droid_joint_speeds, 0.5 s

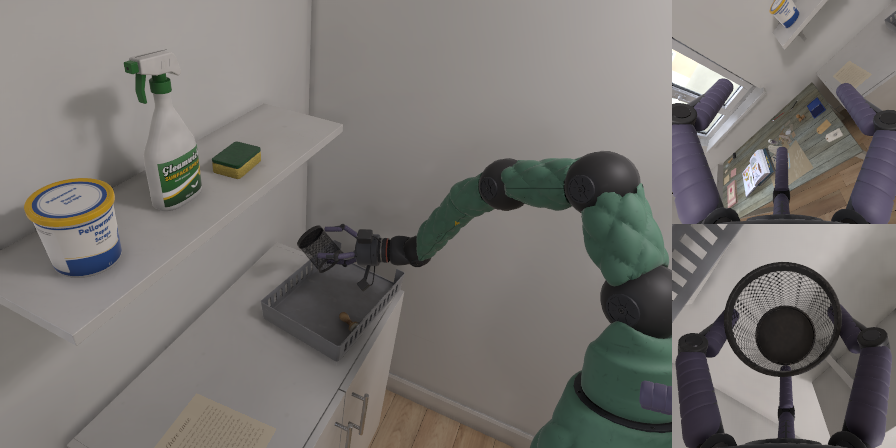R joints 79 28 60 47 123 61 -143, 343 -782 187, 85 -49 -18, 53 80 29, 91. L joints -8 -31 18 118 56 36 77, 420 70 709, 61 -73 -30, -79 -55 -28, 102. Torso joints 363. Camera 666 166 987, -28 -76 -58, -95 31 6

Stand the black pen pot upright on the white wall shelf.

[0.01, -0.73, -0.02, 0.65, -0.09, -0.22, 0.81, 0.31, 0.00, 0.00, 0.00, 0.00, 0.00, 0.00, 0.00, 0.00, 0.000]
